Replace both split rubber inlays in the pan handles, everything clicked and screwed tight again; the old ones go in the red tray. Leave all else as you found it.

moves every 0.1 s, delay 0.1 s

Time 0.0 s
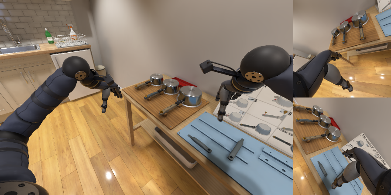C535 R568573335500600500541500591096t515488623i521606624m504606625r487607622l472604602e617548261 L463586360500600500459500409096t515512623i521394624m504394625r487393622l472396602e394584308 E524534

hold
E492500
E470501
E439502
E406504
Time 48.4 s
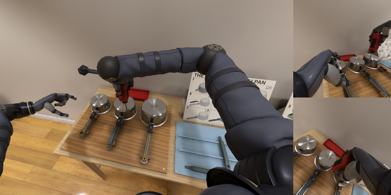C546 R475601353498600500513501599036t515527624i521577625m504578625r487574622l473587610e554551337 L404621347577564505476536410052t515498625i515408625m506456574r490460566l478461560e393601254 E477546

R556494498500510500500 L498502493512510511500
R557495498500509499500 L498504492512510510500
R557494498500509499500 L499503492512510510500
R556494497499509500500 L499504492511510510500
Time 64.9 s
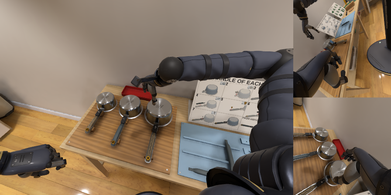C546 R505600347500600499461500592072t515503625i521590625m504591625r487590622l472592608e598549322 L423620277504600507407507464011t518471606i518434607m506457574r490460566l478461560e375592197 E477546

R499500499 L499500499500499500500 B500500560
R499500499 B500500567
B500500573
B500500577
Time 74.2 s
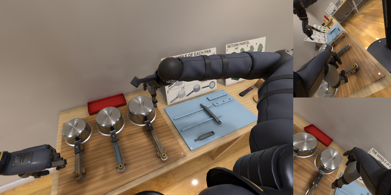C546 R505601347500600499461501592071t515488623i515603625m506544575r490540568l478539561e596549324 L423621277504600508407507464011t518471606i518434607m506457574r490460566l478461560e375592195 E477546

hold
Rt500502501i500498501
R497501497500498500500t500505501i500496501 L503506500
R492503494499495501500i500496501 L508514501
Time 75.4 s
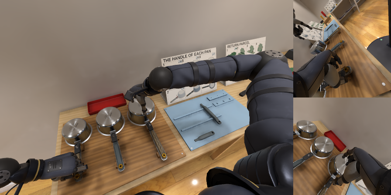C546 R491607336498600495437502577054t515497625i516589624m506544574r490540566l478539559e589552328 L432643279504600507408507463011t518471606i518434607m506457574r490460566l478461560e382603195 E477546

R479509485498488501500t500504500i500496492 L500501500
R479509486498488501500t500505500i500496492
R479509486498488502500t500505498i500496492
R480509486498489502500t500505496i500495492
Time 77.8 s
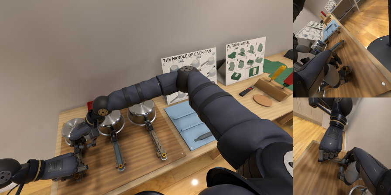C546 R437631299500597477402496482002t517533607i518557608m506543574r490540566l478539559e537569335 L432643279504600507408507463011t518471606i518434607m506457574r490460566l478461560e382604195 E477546

R480511487499489502500t500500499i500499499
R482514487498490502500t501503497i501495497m500500498r500500499l501500499
R486515490499492501500t500502500i500499500m500501500r500501500l501500500
R490516493499494501500t501503499i501496499m500500499r500500499
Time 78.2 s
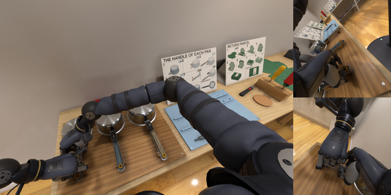C546 R429636293502597475406494467000t518536605i519555607m506543573r490540566l479539559e527576331 L432643279504600507408507463011t518471606i518434607m506457574r490460566l478461560e382604195 E477546

R494515496500496501500t500498501i500502501m500500501
R497514498t500500501r500500501e495506496
R499509499i499503501m500500501r500500501
R500504499500500500500
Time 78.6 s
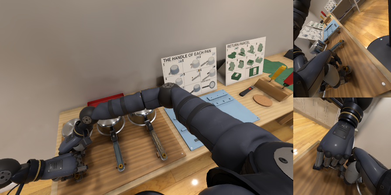C546 R426643292503597475408493462000t518537606i519556607m506544574r490540566l479539559e523582328 L432643279504600507408507463011t518471606i518434607m506457574r490460566l478461560e382604195 E477546

hold
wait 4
L501499500
hold
hold
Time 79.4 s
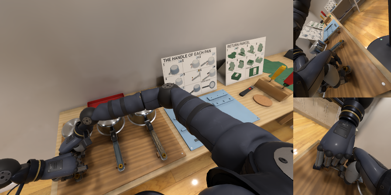C546 R426643292503597475408493462000t518537607i518557608m506544574r490540566l479539559e523582328 L432643279504600507408507462011t518471606i518434607m506457574r490460566l478461560e382604195 E477546

R500508501 L500504500
R499516501 L500509499
R500519499 L500511498
R500517498 L500509498
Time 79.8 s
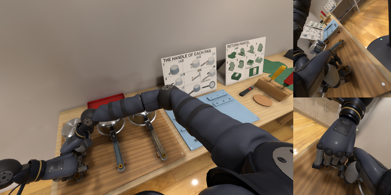C546 R426646292503597475408493462000t518538606i518557608m506544574r490540566l479539559e522584327 L432645278504600507408507463011t518471606i518434607m506457574r490460566l478461560e383604195 E477546

R501517498t499499501
Rt499503500i500496499m500500499r500500498l500500499 L499503500
R501516499t500508498i501491497m500500497r500500497l500500498
Rt501515495i503486494l501500497
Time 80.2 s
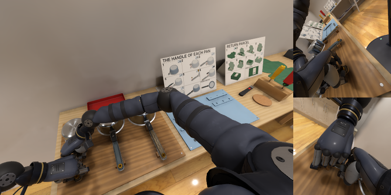C546 R425647292501597475408492463000t519537603i519557605m506544574r490540566l479539559e522585327 L432647278504600507408507463012t517472606i518434607m506457574r490460566l478461560e382605194 E477546

Rt501518493i503484493m500500497r500500497 L498500501i500504500
Rt501513496i502488495m500500497r500500497l501501497 L497500500
Rt501511497i502489496m500500497r500500497 L496500500i501505500
Rt500510498i501491497m500500497r500500497l500500498 Li501505500
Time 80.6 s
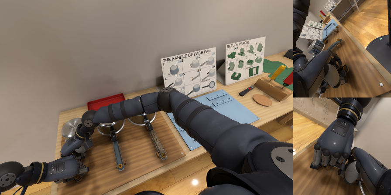C546 R425648292501597475408492463000t519541601i520553603m506544570r490540562l479539556e522585327 L432647278504600507408507463010t517472606i518437608m506457574r490460566l478461560e382604194 E477546

Rt500508498i501492497m500500497r500500497l500500498 Li501505500
Rt500507499i501493498m500500497l500500498 Li500505500
Rt499505500i499494499m500500497r500501498l500501498 Lt500495499i500504498m500500499r500500499
Ri498495500m500500497 Lt501488495i502510493m500500497r500500497l501500498
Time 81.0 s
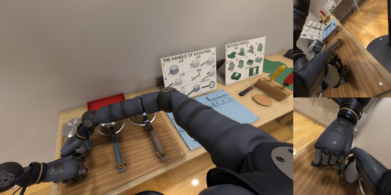C546 R425648292501597475407492463000t520541601i522553603m506544566r491540559l479540553e521585326 L431647278504600507408507463008t517472606i518441608m506457574r490460566l478461560e382604194 E477546

Rt499504501i498496500m500501498r499501499l500501499 Lt502481491i504516488l501500497
Rr499501499l500501499 Lt502480489i504519486m500500497r500500497
Rt500504501m500501499 L498501501t502479489i504521486m500500497r500500497l501500497
Rt500503501r500501499l500501499 Li505522485m500500497r500500497
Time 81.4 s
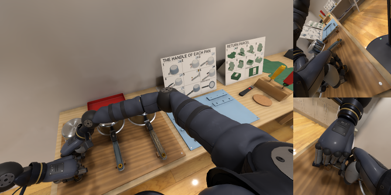C546 R425647292501597475408492463000t518541601i520553604m506544563r490541557l479541552e521585327 L431647278504600507408506463005t518468606i518440608m506457571r490460563l479461557e382604194 E477546

R502515500i500497500r500501499 L498499501500500499500m500500497r500500497l501499498
Rr500502499 L498497501t502480488m500500497r500499497l500500498
L499495501
R502515500 L498495501t502479487m500500497r500499497l500500498
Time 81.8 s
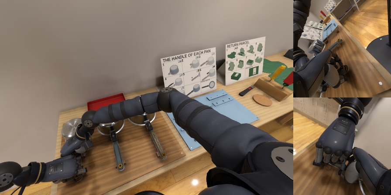C546 R425648292501597475408492463000t518541601i520553603m506545563r490542556l478542551e521585327 L431646278505600507408507463005t518468607i518440609m506457567r490460560l479460554e382604194 E477546

Rt501504501i501495500 L498497501
hold
Rt501505501 L499504501t502479486m500499498r500499499l500499499
L499507501
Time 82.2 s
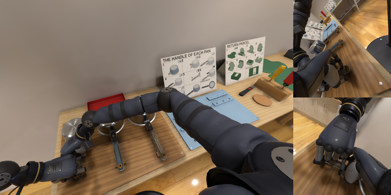C546 R425648292501597475408492463000t519541601i520553603m506545563r490543556l478542551e522585327 L431644278504600508408507463005t518468608i518441609m506457565r490459557l479460552e381603194 E477546

hold
Li505521485m500499499r499498499l500499499
hold
hold
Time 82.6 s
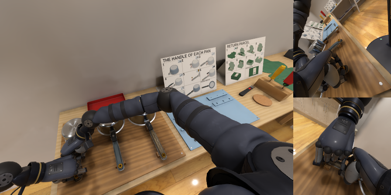C546 R425648292501597475408492463000t519541601i520553603m506545563r490543556l478542551e522585327 L431646278505600507408507462006t518468607i518441609m506455563r490457556l478459551e382604194 E477546

hold
L498502501
L497502502
L496502502
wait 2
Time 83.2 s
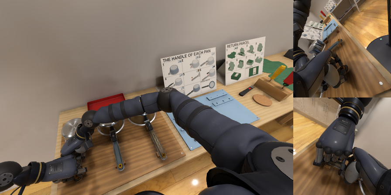C546 R425648292501597475408492463000t519541601i520553603m506545563r490543556l478542551e521585327 L431646278505600507408507463006t519468607i518440609m506455562r490457556l478458551e382604194 E477546

R501507500 L497502501t500486493i503515491
R501500500 Lt500497498i501504498
R500494500 L499502501502499501500t500501500i499499500
R500489500t500503500i500497499 L500501500505499502500t500503501i498498500
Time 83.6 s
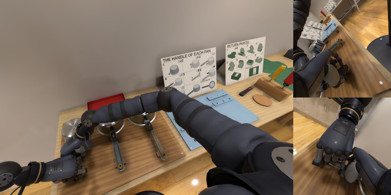C546 R425647292502597475408493463000t518542603i520553605m506545563r490543556l478542551e522585327 L431646278505600508408507463006t519468607i520440609m506455562r490457556l478458551e382604194 E477546

R500490501t499495503i499504502m500499512r500497510l501497509 L501500500506500502500t500505501i499496500
L501500499505500502500
Lt499501499i499496499m500501502r500501501l500501501
Ri499501501r500500502l500500502 Lt499499499i500499499m500501505r500501502
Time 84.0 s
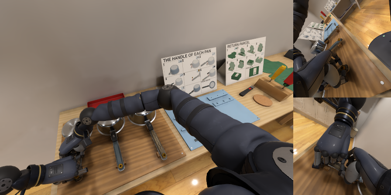C546 R426644292503597475408493462000t518539606i519555607m507543572r490540563l479539557e522583327 L431646278502599515408507463012t519472607i518436609m506455562r490457556l478458551e383602191 E477546

Rr500500501 Lt499498499m500501506r500502506l500501504
Lt499499500m500500506r500501504
R500500499 L501499499t499499500m500500506r500501507l501501506
L502499499m500500505
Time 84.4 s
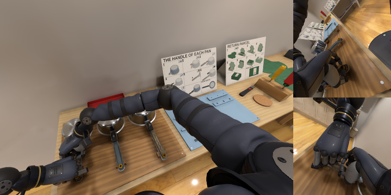C546 R426644292503597475408493462000t517537606i519557608m507544574r490540566l479539559e523583327 L431646278501599515408507462010t518471606i518435608m506456569r490459560l478460554e383602190 E477546

L501499499r500501504l501501504
hold
Lm500500501
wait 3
L501500499i500501499
L502500499
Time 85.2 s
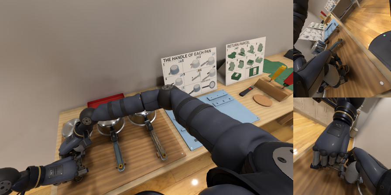C546 R426644292503597475408493462000t517537606i519557608m507544574r490540566l479539559e522583327 L432646278502599515408507462010t518470607i518435608m506456574r490460566l479461559e383602190 E477546

hold
hold
hold
L499501500t500495500i500505500
L498502501
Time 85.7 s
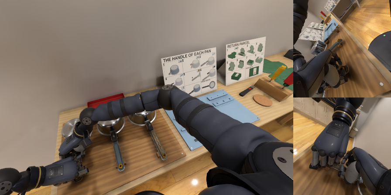C546 R426644292503597475408493462000t517537606i519557608m507544574r490540566l479539559e522583327 L432646277502599515408507462009t518470607i518436608m506456574r490460566l479461559e383602190 E477546

Li501505500
Lt500502500i500501500
Lt500498498i501504498m500500499
Lt501493496i502508496m500500497r500500497l501500498
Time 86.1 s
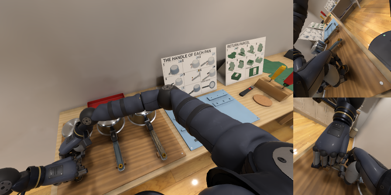C546 R426644292503597475408493462000t517537606i519557608m507544574r490540566l479539559e522583327 L432646278502599515408507462005t518467607i518439608m506456574r490460566l479461559e383602190 E477546

Lt501489494i502511494
Lm500500497r500500497l501499497
Lt501488494i502512494m500500497r500500497l501500497
Lm500500497l501500498
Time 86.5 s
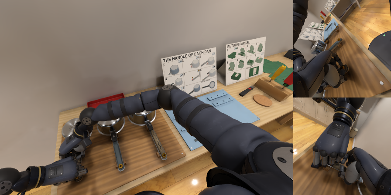C546 R426644292503597475408493462000t517537606i519557608m507544574r490540566l479539559e522583327 L432646278502599515408507462005t518467606i518440608m506456571r490460563l479461557e383602190 E477546

Rt500496500i499504500 L500499500m500500497r500500497l500500498
Rt500489501i499511499 L500494499m500500497r500499497l500500498
L500487499
L498481495502500500500m500500497r500499497l500499498
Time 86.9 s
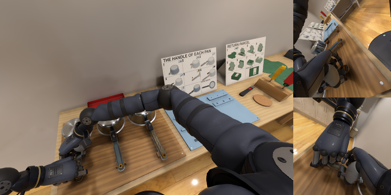C546 R426644292503597475408493462005t517533607i518561608m507544574r490540566l479539559e522583327 L432645277502599515408507462005t518467607i520440608m507456567r490460560l479461554e382602190 E477546

Rt500498499 L496479490503500498500
R500499499501500500500 L493488485504499497500e490469478
R500498498502500500500 L492498482506499496500m500499498r500499499l500499499e491462473
R500497498503500500500 L491503481506499496500
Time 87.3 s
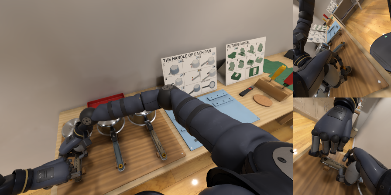C546 R426644292503597476408493462014t517526606i518567607m507544574r490540566l479539559e522583327 L430638274504598519408511462005t518467607i520440608m507456564r490459557l478460552e379593184 E477546

R501497499504500500500 L491503481506499496500
R501498498504500500500 L491504481506499496500r500499499l500499499e506479473
R500499497506500500500 L490508478507499495500e524504462
R500500496510500500500 L488512473508499495500e539519454
